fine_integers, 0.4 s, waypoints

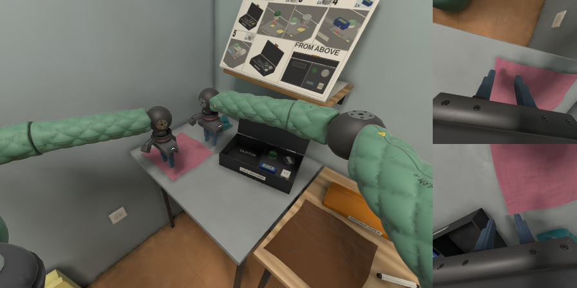R 814 313 97, -1 -1 -100, 42 91 -1, 37. L 633 428 91, 0 0 -100, 41 91 0, 38. Base. Head 20 39. Camera 145 38 675, 72 27 -64, 35 -94 0
81435,31311,9700,-6689,-30582,155,3700,63260,42768,9076,-6559,-30721,59,3765,0,0,0,3549,6786

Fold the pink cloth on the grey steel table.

83437,33157,9114,-6606,-30743,38,3700,63199,42703,9090,-6623,-30710,52,3765,-1,2,1,3557,6759
